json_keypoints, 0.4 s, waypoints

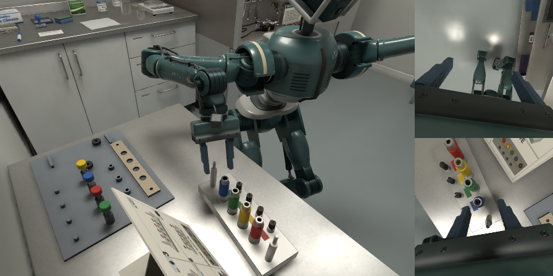R 364 -460 144, 43 -3 -90, -6 -100 0, 51. L 377 177 289, 0 0 -100, 0 -100 0, 110. Base. Camera 775 -654 606, -72 28 -63, 35 94 3
{"right": {"points": [312.8, -456.4, 252.3, 366.5, -424.4, 143.9, 361.9, -495.5, 144.0]}, "left": {"points": [377.2, 177.5, 409.1, 377.3, 112.5, 289.1, 377.3, 242.5, 289.1]}, "base": [0.0, 0.0, 0.000]}

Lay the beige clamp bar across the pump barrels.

{"right": {"points": [263.3, -523.7, 263.7, 297.9, -486.7, 149.3, 301.0, -557.8, 149.4]}, "left": {"points": [376.8, 177.2, 409.3, 377.0, 112.2, 289.3, 377.0, 242.2, 289.3]}, "base": [0.0, 0.1, 0.000]}
